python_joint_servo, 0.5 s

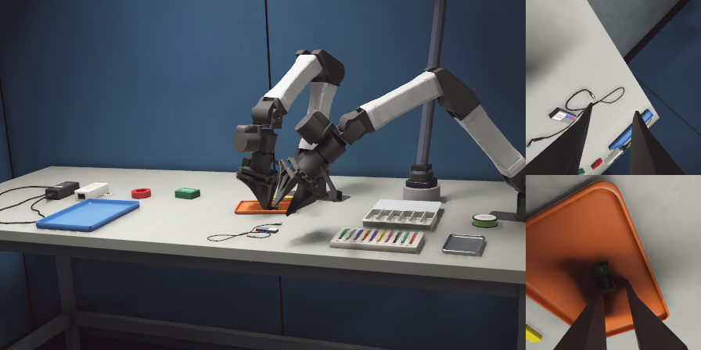R joints -15 -18 142 47 103 64, 247 -348 18, 9 -25 -96, 98 19 4, 24. L joints 51 40 75 18 84 -74, 467 -158 88, 39 -64 -67, 63 -34 69, 41. Camera 1815 688 527, -81 -54 -22, -54 84 -5
right.servo_j([-0.254, -0.311, 2.485, 0.817, 1.795, 1.109])
right.gripper.move(0.024)
left.servo_j([0.883, 0.690, 1.304, 0.311, 1.463, -1.292])
left.gripper.move(0.041)

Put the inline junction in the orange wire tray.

right.servo_j([-0.304, -0.356, 2.329, 1.000, 1.791, 1.061])
right.gripper.move(0.038)
